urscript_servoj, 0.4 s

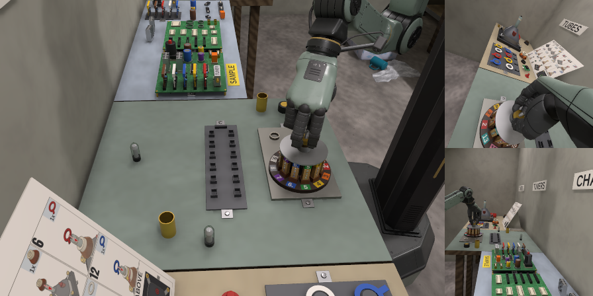R joints -48 1 120 14 -86 -20, 340 387 108, 0 0 -100, 32 95 0, 14, tips 17 41 147, 30 71 149, 5 77 150, -13 48 76. Torso joints 670. Camera 454 967 572, 9 -74 -66, -99 -12 1
servoj([-0.8336, 0.0147, 2.0872, 0.2446, -1.5041, -0.3508])
rq_move(225)
set_thumb([0.017, 0.041, 0.147])
set_index([0.030, 0.071, 0.149])
set_middle([0.005, 0.077, 0.150])
set_ring([-0.013, 0.048, 0.076])
set_torso([0.670])

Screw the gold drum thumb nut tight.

servoj([-0.9468, -0.0128, 2.1220, -0.0310, -1.4677, 0.0423])
rq_move(255)
set_thumb([0.027, 0.084, 0.126])
set_index([0.028, 0.052, 0.141])
set_middle([0.007, 0.052, 0.138])
set_ring([-0.013, 0.050, 0.071])
